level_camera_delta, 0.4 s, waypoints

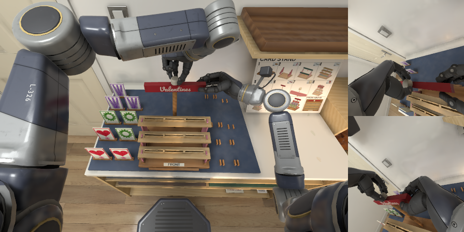R 98 376 401, -97 26 -2, -2 1 100, 18, tips 15 31 124, 21 63 126, 4 64 125, -12 64 122, -27 66 109. L 8 341 403, -17 98 -9, 54 2 -84, 20, tips 15 -28 125, 24 -61 125, 6 -66 125, -10 -42 56, -22 -42 51. Base. Head 0 54. Camera 682, 0 82 58, 100 0 0

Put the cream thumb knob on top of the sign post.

R500500500500500500499t500500500i500500500m500500500r500500500l500500500 L499501500500500500515t500509500i500490500m500492500r500501502l501501500
